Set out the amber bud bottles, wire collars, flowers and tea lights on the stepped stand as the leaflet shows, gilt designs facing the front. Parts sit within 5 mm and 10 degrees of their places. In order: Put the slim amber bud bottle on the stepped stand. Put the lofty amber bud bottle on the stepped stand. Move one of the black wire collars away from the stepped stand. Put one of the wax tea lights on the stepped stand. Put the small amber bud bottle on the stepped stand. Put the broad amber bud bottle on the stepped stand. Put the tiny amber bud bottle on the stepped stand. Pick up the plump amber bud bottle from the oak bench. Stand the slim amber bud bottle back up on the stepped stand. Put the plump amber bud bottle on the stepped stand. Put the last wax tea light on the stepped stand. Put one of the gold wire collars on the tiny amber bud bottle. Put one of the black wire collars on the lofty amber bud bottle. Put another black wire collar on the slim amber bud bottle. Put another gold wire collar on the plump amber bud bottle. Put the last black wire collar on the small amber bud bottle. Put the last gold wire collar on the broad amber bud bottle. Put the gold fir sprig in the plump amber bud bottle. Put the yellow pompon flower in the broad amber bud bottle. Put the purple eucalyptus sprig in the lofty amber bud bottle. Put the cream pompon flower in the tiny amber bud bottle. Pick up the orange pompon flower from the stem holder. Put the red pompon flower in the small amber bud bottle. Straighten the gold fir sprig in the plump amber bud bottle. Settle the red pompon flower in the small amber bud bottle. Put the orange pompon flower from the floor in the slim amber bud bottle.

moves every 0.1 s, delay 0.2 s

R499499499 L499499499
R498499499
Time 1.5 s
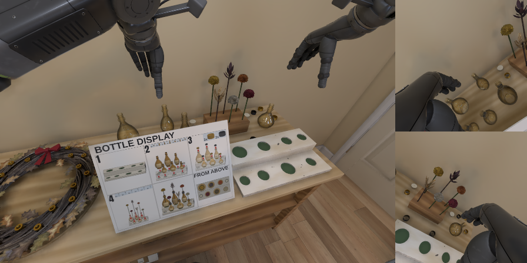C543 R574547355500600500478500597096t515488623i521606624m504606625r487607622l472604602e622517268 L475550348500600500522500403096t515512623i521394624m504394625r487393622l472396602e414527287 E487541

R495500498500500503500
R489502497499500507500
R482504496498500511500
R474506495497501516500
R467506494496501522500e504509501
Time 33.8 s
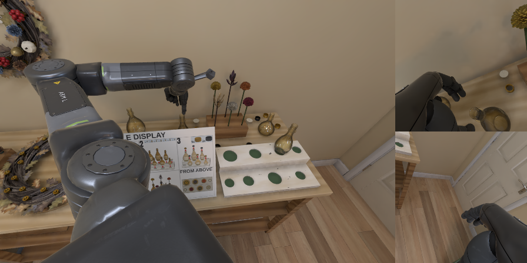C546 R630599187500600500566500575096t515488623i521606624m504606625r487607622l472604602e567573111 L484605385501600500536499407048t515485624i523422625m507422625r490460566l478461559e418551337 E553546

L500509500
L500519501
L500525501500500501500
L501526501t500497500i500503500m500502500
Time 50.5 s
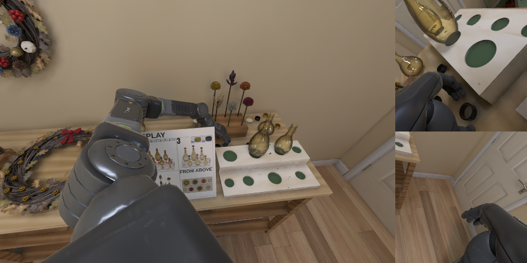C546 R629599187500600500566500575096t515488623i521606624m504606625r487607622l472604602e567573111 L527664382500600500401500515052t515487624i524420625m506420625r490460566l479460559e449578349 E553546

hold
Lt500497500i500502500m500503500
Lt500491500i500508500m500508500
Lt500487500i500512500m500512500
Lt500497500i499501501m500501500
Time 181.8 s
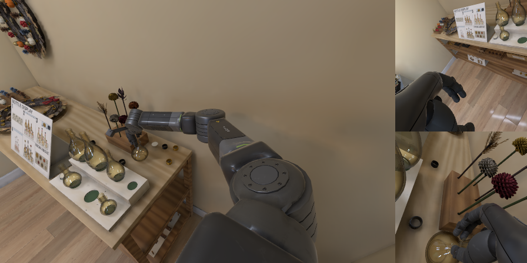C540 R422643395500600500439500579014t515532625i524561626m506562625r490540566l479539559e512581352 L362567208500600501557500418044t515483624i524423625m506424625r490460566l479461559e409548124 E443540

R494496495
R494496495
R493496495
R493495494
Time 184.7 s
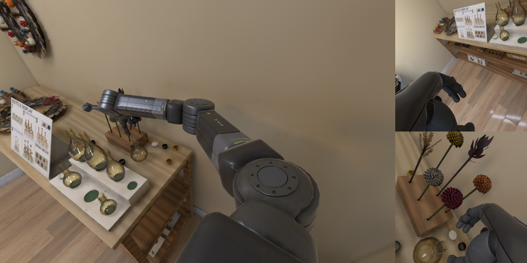C540 R423620396500600500498500600048t515516625i524578626m506578625r490540566l479539559e501572351 L362567208500600501557500418044t515483624i524423625m506424625r490460566l479461559e409548124 E443540

hold
hold
hold
R501509500500501501500
R501518499
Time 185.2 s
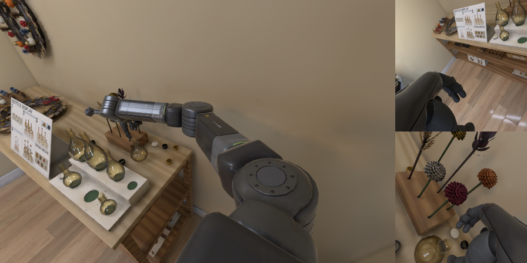C540 R423624396500600500499500600048t515516625i524578626m506578625r490540566l479539559e501574351 L362566208500600501557500418044t515483624i524423625m506424625r490460566l479461559e409548124 E443540

R502525499
R501525500t500502500i500498500m500497500
R501526499t501506500m500498500r500500499
R501526499t500502500i500498500r499500500
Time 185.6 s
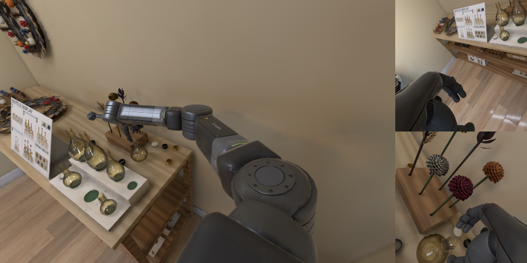C540 R424631396500600500500500600048t515516625i524578626m506578625r490540566l479539559e501576350 L362567208500600501557500418044t515483624i524423625m506424625r490460566l479461559e409548124 E443540

R501523500m500499500
R501519500
R501511499
Rr501500500
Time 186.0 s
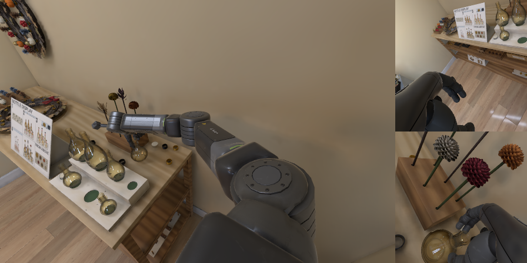C540 R424641396500600500500500600043t515519625i524576626m506576625r490540566l479539559e500581348 L362567208500600501557500418044t515483624i524423625m506424625r490460566l479461559e409548124 E443540

R501499500
Rt500503500i500497500m500497500
Rt500509500i500491500m500492500
Rt500512500i500487500m500488500
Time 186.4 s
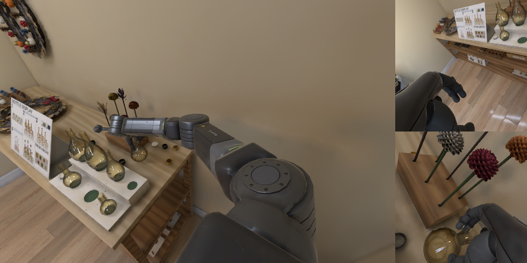C540 R423644395500600500500500600043t515518625i524576626m506576625r490540566l479539559e499583348 L362567208500600501557500418044t515483624i524423625m506424625r490460566l479461559e409548124 E443540

Rt500512500i500487500m500488500
Rt500505499i499497499m500498499
Rt501515495i499494497m500494497r500500498l500500498
Rt503527489i498488495m499489494r500500497
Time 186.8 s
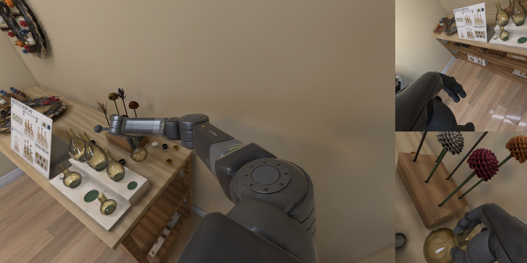C540 R423644395500600500500500600019t515530625i524563626m506563625r490540566l479539559e499583348 L362567208500600501557500418044t515483624i524423625m506424625r490460566l479461559e409548124 E443540

Rt504532485i498483494m499484493l501500497
Ri497483494r500500497
Rt503527488r500500497l501501497
Rt502519493i498487496m500488495
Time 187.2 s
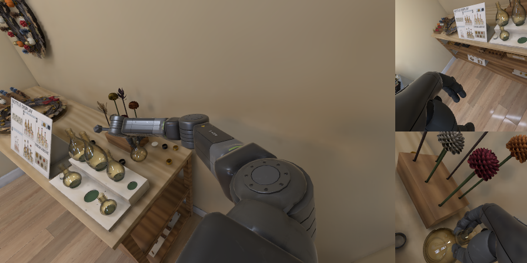C540 R423645395500600500500500600013t516535623i524563625m506563624r491540563l479539557e499583347 L362567208500600501557500418044t515483624i524423625m506424625r490460566l479461559e409548124 E443540

Rr499500497l500500498
Ri498487496r499500497l500500498
Rl500500498
R501494500
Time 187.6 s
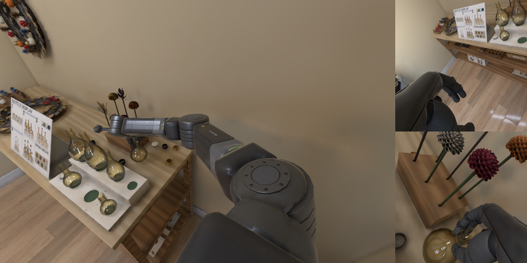C540 R423644395500600500500500600014t516534623i525563625m506563624r490540560l479540554e499583348 L362567208500600501557500418044t515483624i524423625m506424625r490460566l479461559e409548124 E443540

R501487500t501520492m499489496r500501498l500501498
R501481500e502489504
R501480500
R501484500t501522491i498486495m500488494r500502499l500501499
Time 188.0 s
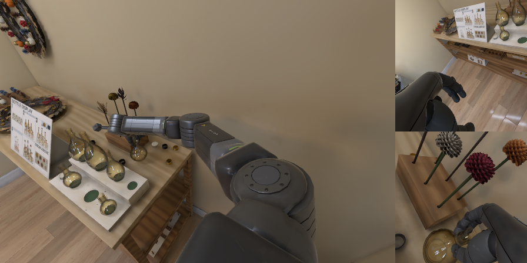C540 R424642395500600500500500600014t516534623i524563625m506563624r490540557l479541552e500582348 L362567208500600501557500418044t515483624i524423625m506424625r490460566l479461559e409548124 E443540

R502491500t502525490i498485495m500486494
Rt502528488i497483494m500485493
Rt503529486m499484492r500501499
Rt502528487
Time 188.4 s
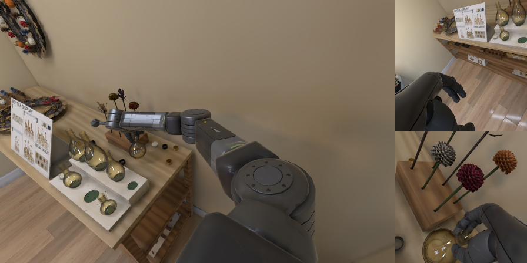C540 R424637396500600500500500600013t515534623i524562625m506563624r490542556l478542551e500579349 L362567208500600501557500418044t515483624i524423625m506424625r490460566l479461559e409548124 E443540

Rt502527488i498484494m499485493
R501497499t502526489
R501494499500499500500t502525489i498484494m500486493
R501488500501498500500t501524490i497485495
